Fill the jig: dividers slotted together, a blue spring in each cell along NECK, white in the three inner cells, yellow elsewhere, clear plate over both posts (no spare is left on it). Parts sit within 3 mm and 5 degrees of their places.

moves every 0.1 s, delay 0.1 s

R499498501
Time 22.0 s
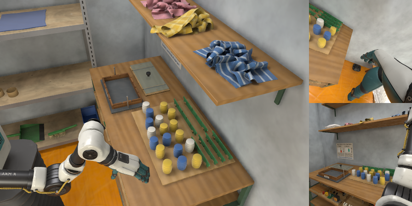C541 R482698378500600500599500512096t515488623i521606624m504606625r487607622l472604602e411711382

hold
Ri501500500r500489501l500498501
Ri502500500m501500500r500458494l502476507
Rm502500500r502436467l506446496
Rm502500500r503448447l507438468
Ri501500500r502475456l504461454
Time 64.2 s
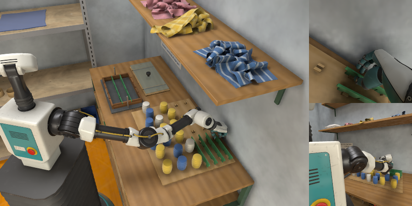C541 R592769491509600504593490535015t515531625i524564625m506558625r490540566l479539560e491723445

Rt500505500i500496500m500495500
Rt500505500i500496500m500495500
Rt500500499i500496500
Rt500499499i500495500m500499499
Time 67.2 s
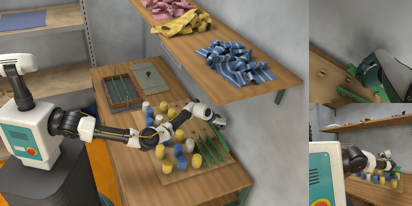C541 R587755495509600504593490536000t515538623i520552625m505550625r490540561l480538555e493719439

R460486538500492500500
R458493540500490501500
R458496541500489501500
R457498541500488500500
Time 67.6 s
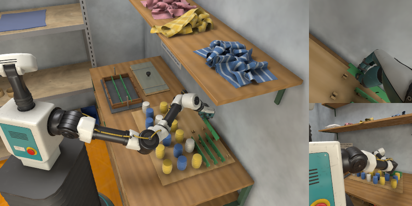C541 R572750510508600504588491546000t515538623i520552625m505550625r490540561l480538555e493719436

R457498541500488500500
R456498541500488500500
R457497540500487500500
R456498540500487500500
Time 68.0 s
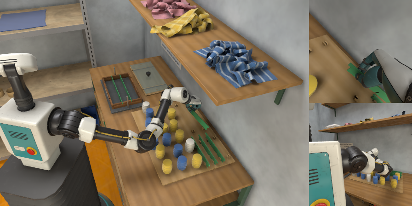C541 R555750526508600505579490560000t515538623i520552625m505550625r490540561l480538555e489727443

R456498540500487500500
R455498540501487501500
R456497538500487501500
R455497537500486500500
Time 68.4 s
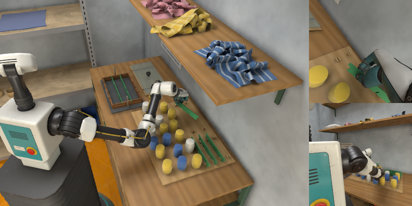C541 R537750542506600507567491574000t515538623i520552625m505550625r490540561l480538555e482736455

R454498538500486500500
R454498537500486500500
R454498536500486500500
R453498536500485500500
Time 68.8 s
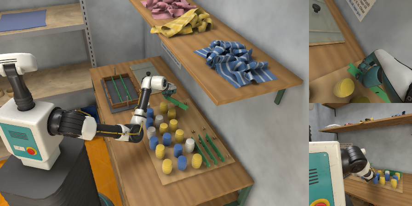C541 R519750557505600508552491585000t515538623i520552625m505550625r490540561l480538555e472741469

R453498535501485500500
R452497534501485500500
R452498533500485500500
R451498533500484500500
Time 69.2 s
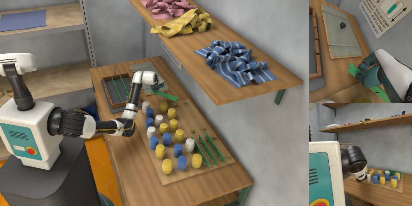C541 R500749571503600509533490594000t515538623i520552625m505550625r490540561l480538555e461744482

R450497533500483500500
R450497531500483500500
R449497530500483500500
R449498529501483500500
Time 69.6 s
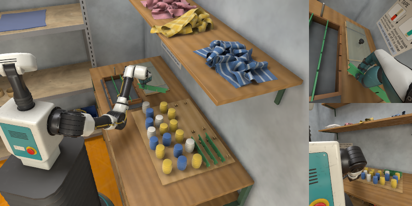C541 R480749584501600509510491599000t515539623i520552625m505550625r490540561l480538555e448742493

R448498528501483500500
R447498527500484500500
R447497527500485500500
R447497527501486500500
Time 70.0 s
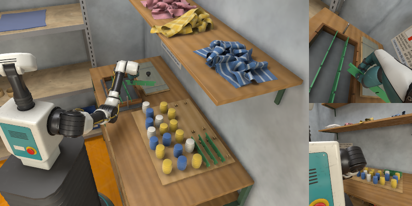C541 R459749595499600509488491599000t515539623i520552625m505550625r490540561l480538555e437738501

R447498527501486500500
R447498526500488500500
R447499526500490500500
R452502524500493500500
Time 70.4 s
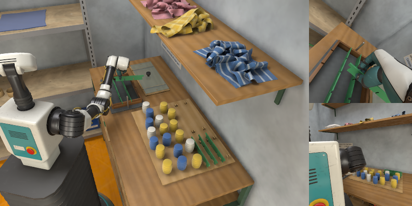C541 R438749606497600509470491595000t515539623i520552625m505550625r490540561l480538555e426731508

R458505521501496500500
R468508515501498500500
R476511510
R486513506
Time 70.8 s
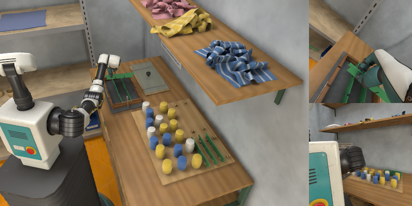C541 R424752613496600509465491593000t515539623i520552625m505550625r490540561l480538555e417723513

R492512503
R497507500
R498502499
hold
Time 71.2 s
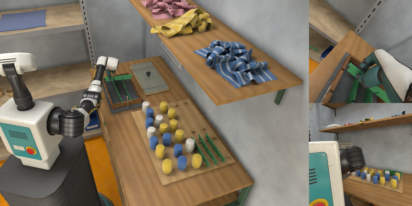C541 R420757615496600509465490593000t515539623i520552625m505550625r490540561l480538555e415723513

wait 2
R498499499501496500500
R497500499502491500500
R498500499503489500500
R498500499503490500500
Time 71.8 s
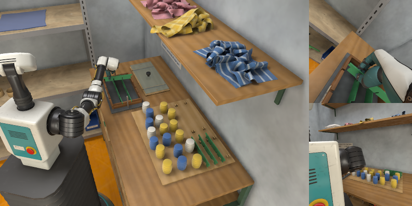C541 R420757615496599510460489591000t515539623i520552625m505550625r490540561l480538555e416722513

R498499499502494500500
hold
R498498499500499500500
hold
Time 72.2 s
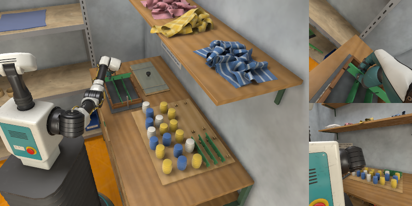C541 R419758616494599512452487586000t515539623i520552625m505550625r490540561l480538555e417721513

hold
hold
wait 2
R499498498
hold
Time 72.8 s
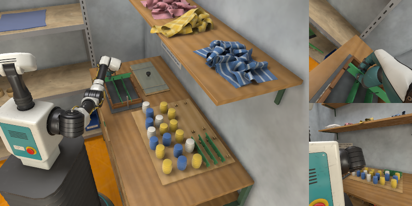C541 R419758616494599512451487586000t515539623i520552625m505550625r490540561l480538555e418721513

R499499498
hold
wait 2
R498499499
R498501499499500499500
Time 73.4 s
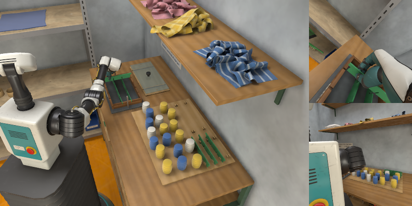C541 R419758615494599512451487586000t515539623i520552625m505550625r490540561l480538555e418721513

R498502499
R498503499
R498504499
R499505498
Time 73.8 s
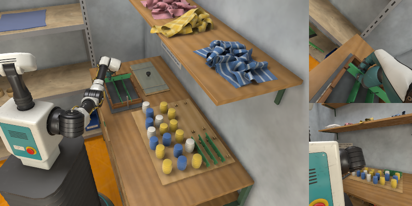C541 R419759616495599511451488586000t515539623i520552625m505550625r490540561l480538555e417721514

R499504498
R499504499
R499504499
R499504499
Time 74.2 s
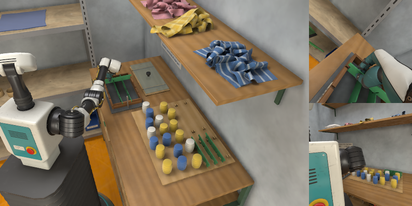C541 R419762615495599511451488586000t515539623i520552625m505550625r490540561l480538555e417721513

R499504499
R499505498
R499504498
R499504498
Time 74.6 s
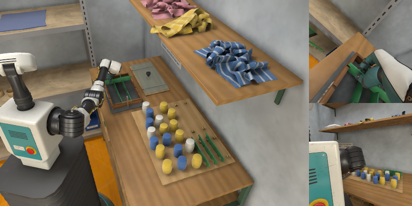C541 R419764616495599511451488586000t515539623i520552625m505550625r490540561l480538555e418721513

R499504499
R499505499
R499505499
R498504498
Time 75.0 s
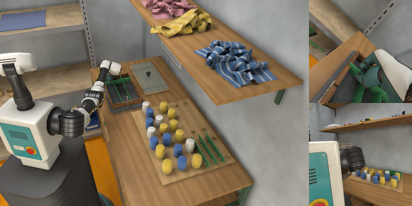C541 R419767616495599511451488586000t515539623i520552625m505550625r490540561l480538555e418721513

R499502498
R499501499
hold
hold
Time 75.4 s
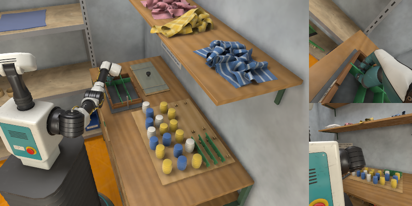C541 R419769616495599511451488586000t515539623i520552625m505550625r490540561l480538555e418721513

hold
Rt502520492i500490496m500490495l500500499
Rt500502500i500499500m500499500l499500500
Rt500498500i500502500m500502500l500500501
